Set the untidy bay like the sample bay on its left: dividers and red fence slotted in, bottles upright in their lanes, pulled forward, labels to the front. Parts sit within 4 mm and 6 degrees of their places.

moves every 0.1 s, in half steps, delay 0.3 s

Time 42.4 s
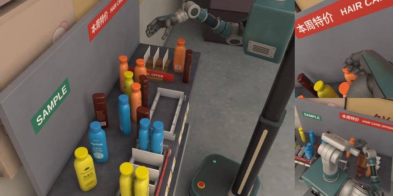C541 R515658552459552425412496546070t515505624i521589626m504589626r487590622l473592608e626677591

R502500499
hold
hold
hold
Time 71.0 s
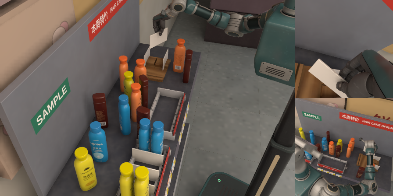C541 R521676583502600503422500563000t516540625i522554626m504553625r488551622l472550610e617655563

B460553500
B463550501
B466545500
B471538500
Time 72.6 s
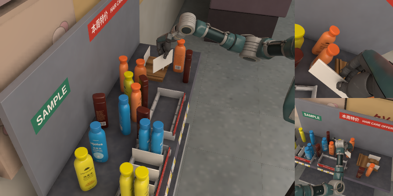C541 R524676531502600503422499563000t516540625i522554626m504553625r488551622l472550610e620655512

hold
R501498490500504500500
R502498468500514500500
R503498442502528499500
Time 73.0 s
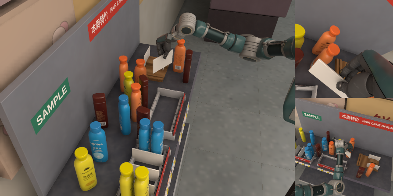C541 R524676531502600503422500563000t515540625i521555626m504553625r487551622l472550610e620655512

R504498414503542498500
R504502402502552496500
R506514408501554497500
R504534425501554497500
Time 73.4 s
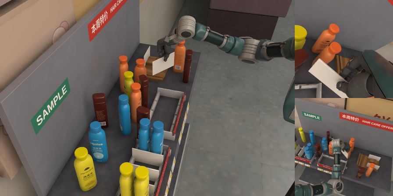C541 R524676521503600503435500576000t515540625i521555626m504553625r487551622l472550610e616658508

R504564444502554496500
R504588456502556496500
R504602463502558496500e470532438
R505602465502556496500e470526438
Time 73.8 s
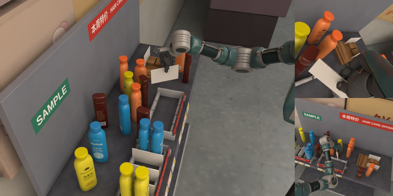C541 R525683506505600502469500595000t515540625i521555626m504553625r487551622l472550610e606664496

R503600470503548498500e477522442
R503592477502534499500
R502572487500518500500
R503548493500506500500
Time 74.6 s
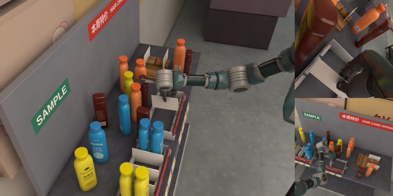C541 R526716498509600499517499599000t515540625i521555626m504553625r487551622l472550610e600672479

R508518493493494500500
R509518495
R504510495
R501510497
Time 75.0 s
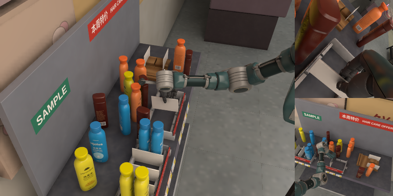C541 R526718497509600497514502599000t515540625i521555626m504553625r487551622l472550610e602673479

R499510498500502500500
R496510500
R493508500501500502500
R497510499501498506500
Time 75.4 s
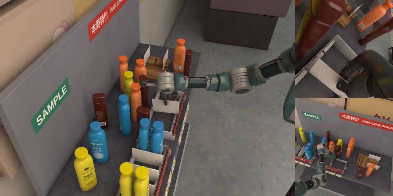C541 R527721497509600496514502599000t515540625i521555626m504553625r487551622l472550610e602674478

R502512499503496510500
R506516499503498510500
R507520496502500508500
R506520494501500506500
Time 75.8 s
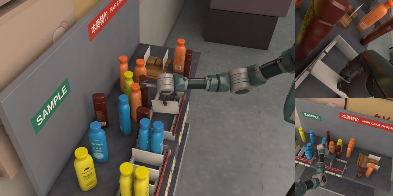C541 R526721498505600497513502599000t515540625i521555626m504553625r487551621l472550610e603674478

hold
hold
R505514497499500498500
R505512497
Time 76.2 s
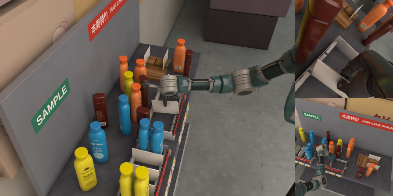C541 R526722498500600499513501599000t515540625i521555626m504553625r487551621l472550610e605676479

R504498495500500500500r500499500
R502482496502498503500
R497474495504496511500
R492470495509496518500
R491474493507496516500
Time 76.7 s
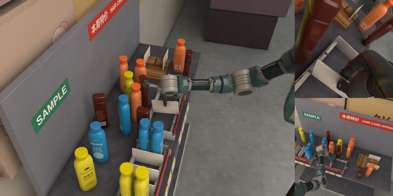C541 R526722497500600499513501599000t515540625i521555626m504554625r487551622l472550610e606677479

hold
hold
R496488498
hold
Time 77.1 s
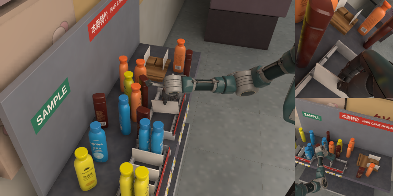C541 R525719497491600503511498599000t514540625i521555626m504553625r487551622l472550610e609678480

R496482498501498506500
R496476498503498512500e509498515
R497474499502498515500
R497476499501498513500
R499482498
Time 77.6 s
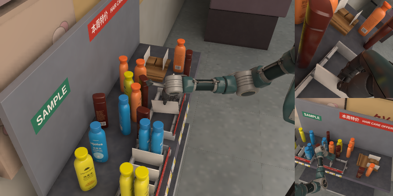C541 R525718497488599503510498599000t514540625i521555626m504553625r487551622l472550610e611678481

R501498497501498502500t503514494i499491496m500497498r501498499l500502500
hold
R501500497
hold
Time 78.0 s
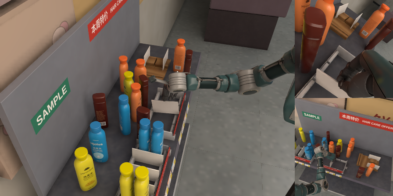C541 R524715497482598504509498600000t513545623i521552625m504553625r487550621l472551610e612678482

R501490497501500506500m500497499
R501482497503498512500
R501480497504496514500t503510496i500492497m500498499r500501500
R501482497503496512500t502501499i500497499m500500501
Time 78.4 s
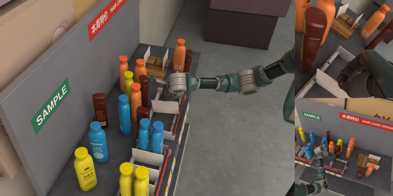C541 R524714497480598504509498600000t514545623i521552625m504552624r488549621l472552610e613679482

R500488496t501500499m500500501r500502501
Rm501500500
Rt501502499m500500499
Ri500498500
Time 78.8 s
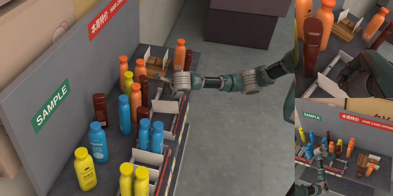C541 R524711497472596505507497600000t514543623i521552625m504553625r488550621l472552610e616680484

R501498497
hold
R500498500501500502500
hold
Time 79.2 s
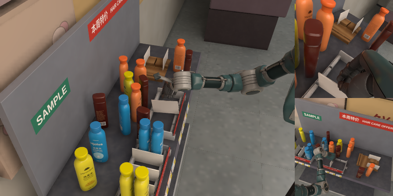C541 R524711497472596505507497600000t514542623i521552626m504553624r488551622l472552610e616680484

hold
Rt501503500
Ri500497499
hold
R502496496502500503500
R502488496503498510500i499497499
R503482498504496514500
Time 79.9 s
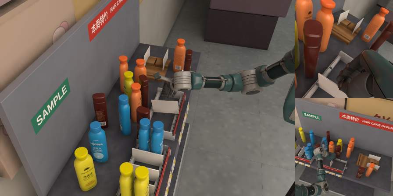C541 R524711497472596505507496600000t514542624i521552626m504553624r488551622l472552610e616680484

R505480497505496516500
R502484496503498512500
R501492497501498506500
R501498497
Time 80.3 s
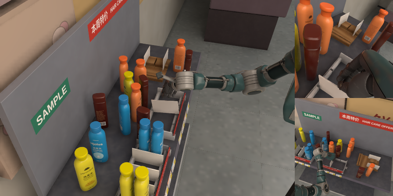C541 R524708498465593507505495600000t514542624i521552626m504553624r488551622l472552610e620681485

hold
hold
hold
R503494498501498506500
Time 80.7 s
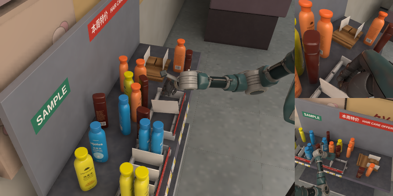C541 R524707497461592507504494600000t514542624i521552626m504553624r488551622l472552610e621681485

R506488499503498512500
R509486499505498516500
R506486499504496514500
R503492498502498508500i500498499
R501496497
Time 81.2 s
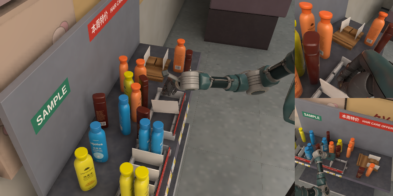C541 R525705497456589508504493600000t514542624i521552626m504553624r488551622l472552610e625682486

hold
hold
R503494498502498508500
R508488498504496514500i500497499
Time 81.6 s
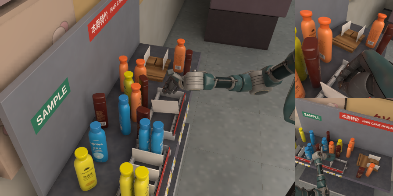C541 R525704498451587508503492600000t514543624i521552626m504553624r488551622l472552610e626682486

R511486498505496516500
R508488498503498512500
R503492498502498508500
hold
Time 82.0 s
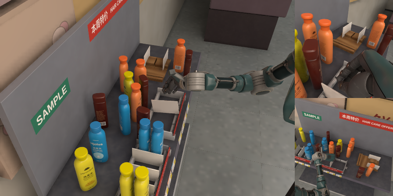C541 R526702498446584509502491600000t514543624i521552626m504553624r488551622l472552610e631683487

R501500497
hold
hold
hold
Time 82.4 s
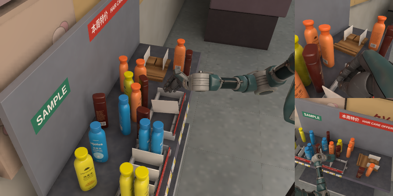C541 R526701498442581509501490599000t514543624i521552626m504553624r488551622l472552610e632683488

R505496497502498508500e512496509
R508492498504496514500
R512490500506496518500
R509492499505496516500
R505496497503498510500
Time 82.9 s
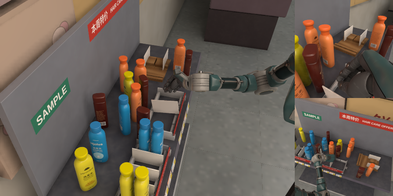C541 R527701498439579509501489599000t514543624i521552626m504553624r488551622l472552610e635683489

R501496497
hold
hold
R505496497502498508500
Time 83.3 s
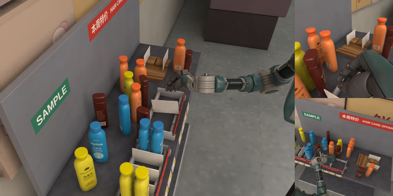C541 R528699498432573510500486599000t514543624i521552626m504553624r488551622l472552610e639683489

R509494499505496516500
R512494500506496518500
R509492499505496516500
R505496497503498510500
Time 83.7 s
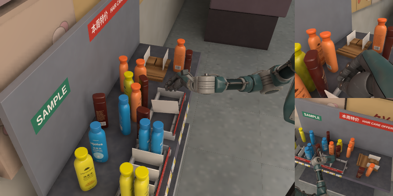C541 R528699498430570510500485599000t514543624i521552626m504553624r488551622l472552610e641683489

hold
hold
hold
R504502495497504490500l500501500
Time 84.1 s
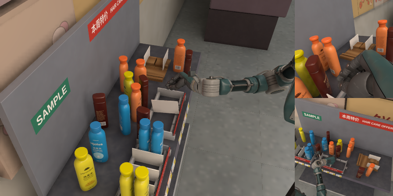C541 R529697498423563511499483598000t514543624i521552626m504553624r488551622l472552610e645683489

R505508492494508478500t501498500i500501500m500503501r499504500l499505500
R506514487491514466500t501490500i500509500m500510501r500508500l498510500e454500493
R508520486488518456500t501485500i500514500m500513500r500512500l499512500e437498488
R509522483485518448500t501486500i500515500m500511500r500508499l501511500e427498483
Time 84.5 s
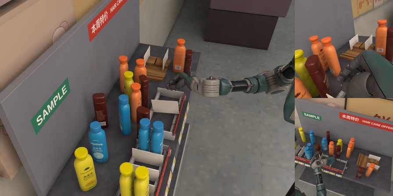C541 R530698498426567511500484599000t514543624i521552626m504553625r488551622l472553610e643684489

R510524485484518446500i500508500r500509500l501508500e422496479
R510524485485518448500r500507500l501505500e424492478
R510522485486518453500e431488478
R509516488489514462500
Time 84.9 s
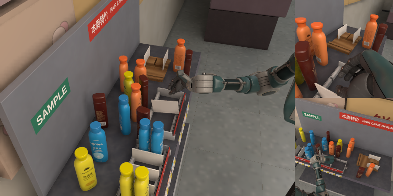C541 R532703496453587511508491599022t515528624i521566626m504566625r488562621l472566610e629683485

R507512491494510474500
hold
R502502496500502496500
R501498497
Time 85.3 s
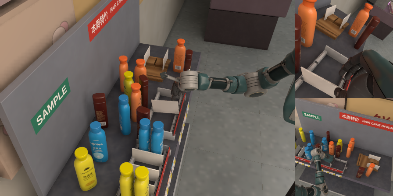C541 R535708494483598507517496598026t515526624i521567626m504567625r488568621l472570610e617681481

hold
hold
hold
R500520500
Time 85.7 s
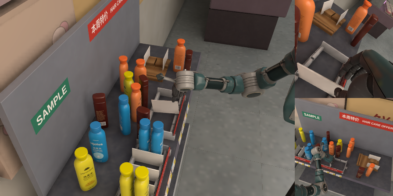C541 R536709494487599506519496598026t515526624i521567626m504567625r488568621l472570610e616681481

R500542500498500501500
R500548500
R500538500t500502501i500496500m500497500r500498500l500497500
R501524497t500504501i500494500m500495500r500496500l500495500
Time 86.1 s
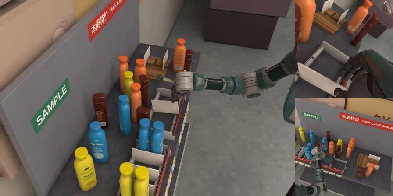C541 R535713494486599506519497598026t515526624i521567626m504567625r488568621l472570610e617682480

R500514496t500504500r500496500l500494500
Rt500506500i500496500m500496500r500496500
R501500497t500509497i499495498m500498499r500496500
Rt500501500i500499500m500498500r500499500
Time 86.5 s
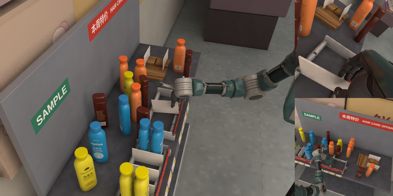C541 R535719494486599505519497598018t515529625i521562626m504563625r488565621l472565610e618683479

Rt500505499i500497499r500498500
Rt499498501i500500501l500497500
Rt500502500i500496500m500495500r500496500l500494500
Rt500502501r500496500l500494500
Ri500495500m500495500r500496500l500494500
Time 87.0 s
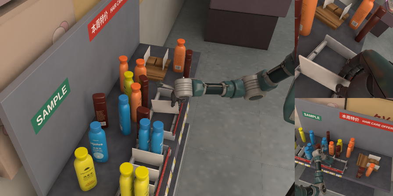C541 R535719494486599505519497598008t515536624i521558625m504560625r488561621l472563610e618683479

Rt500503500i500495500m500495500r500495500l500495500
Rt500505500i500495500m500495500
Rt500507498i499497499m500499500r500493500l500496499
Rt502521492i499491496m500497498
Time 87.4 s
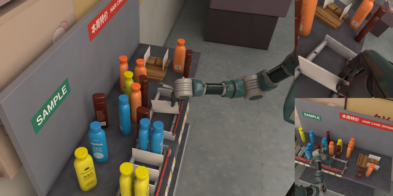C541 R535719494486599505519497598003t515537625i521554626m504555625r488556621l472555610e618683479

Rt504532483i498484491m501494495
Rt504534482i499481490m501491495r501495498
Ri500478490m501490495r501494497l500499500
R499496498499500498500t503530484i503475488
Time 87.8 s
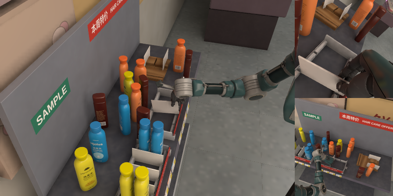C541 R535719494486599505519497598000t515540624i520554626m504553625r487551622l472551609e618683479

R496494498499500494500r500498499
R495492499498500492500i500475488l500499500
R492490498498500492500
R493488500499500494500
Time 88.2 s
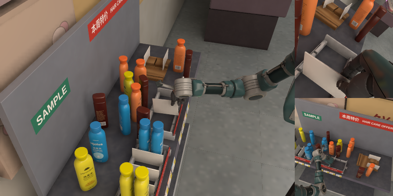C541 R535719494488599505519498598000t517542623i521555626m504552625r488548621l472551609e617683479

R495486499500500496500
R497484499
R499484498t500530484
R499490498
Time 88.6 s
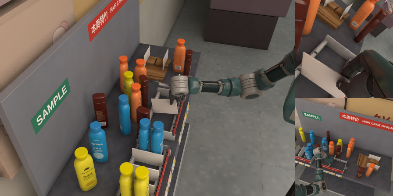C541 R534717495493600503519498598000t517542623i520555626m504552625r488548621l472550609e614681479

hold
R501498497
hold
hold
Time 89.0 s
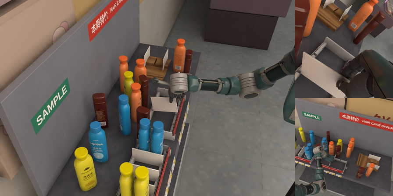C541 R533715495493600503518498598000t517542623i520555626m504552625r488548621l472550609e613680479

R500492496503498501500
R498486497507496503500t499530484
R501492497512492509500e514500512
R507506496517488513500e530506515
R510512494522486513500
R509512492522484513500
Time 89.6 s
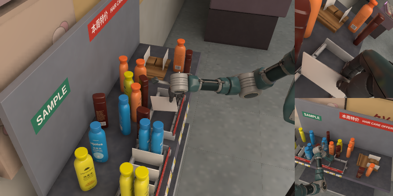C541 R533713495491599506517495599000t517542623i520555626m504552625r488548621l472550609e614680480

R508512493520486514500t498529485
R508512493516488511500
R504506495509492507500
R502500496504496502500
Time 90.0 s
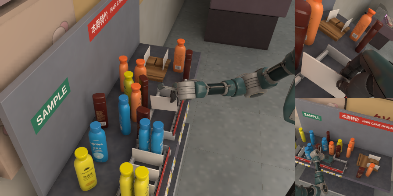C541 R534716494481596519507482598000t517542623i520555626m504552625r488549621l472550609e622683482

hold
hold
R501500497
R502504496500502500500
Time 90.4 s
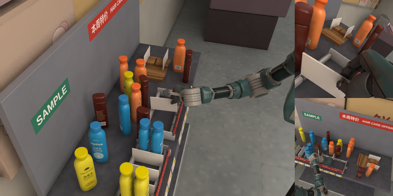C541 R535717494476594523503477597000t517542623i520555626m504552625r488549621l472550609e624683483

R502508496500504500500t497529485
R504510495499504498500
R504510495499504498500
R502510496500504500500
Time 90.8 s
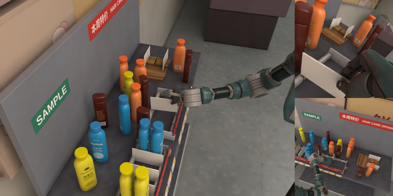C541 R535718494476594523505477597000t517542623i520555626m504552625r488549621l472550609e624683482

R499508498500504500500
R496508498
R495508499499500503500
R499508498501496506500
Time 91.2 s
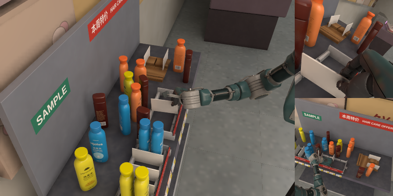C541 R535720494478595523507478597000t516541623i520555626m504552625r488549621l472550609e623684481

R504510500502496508500
R508510498502498508500
R507510496502500508500t496529485i499475488m500492496
R507510496503500505500
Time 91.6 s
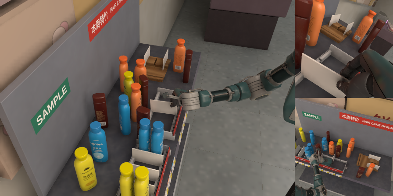C541 R535722494474594523507478597000t516541623i520555626m504552625r488549621l472550609e625684481

R504508495503500505500
hold
hold
hold
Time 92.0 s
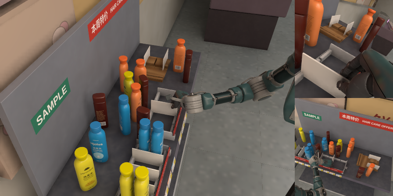C541 R536724494470592525508476597000t516541624i520555626m503552625r488549621l472550609e627685480

R501504497
R502510496t496529485i499475487
R502512496501500502500
R501510497t497522490i499480491m501494497
Rt498508497i500493498m500498499r500499500
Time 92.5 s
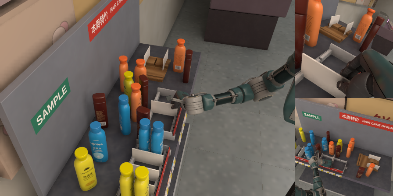C541 R536725494470592525508476597000t516541624i520555626m503552625r488549621l472550609e628686480

R501502497500500500500t500499500i499501500m500501500r500501500l500501500
Ri498501500m500502500r500502500l500502500
Rt499498500i499502500m500502500r500503500l500503500
Rt499498500i500502500m500502500r500503500l500503500
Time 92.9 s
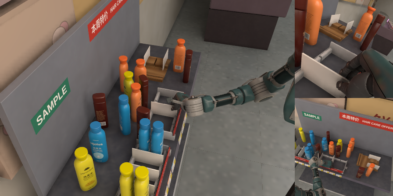C541 R536727494469592525509476597000t517540624i522555626m503552625r488549621l472550609e628686479

Rt499494500i500506499m500506500r500508500l500506500
Rt499492500i500507499m500508500r500508500l500509500
Rt499494500i500505499r500509500
Ri501501500r500506501l500508500
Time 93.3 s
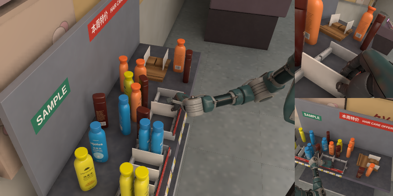C541 R536727494469592525508476597004t516538624i520558626m503555625r488552621l472553609e628686479

Rm501501500r500504501
hold
Rr500501500
hold
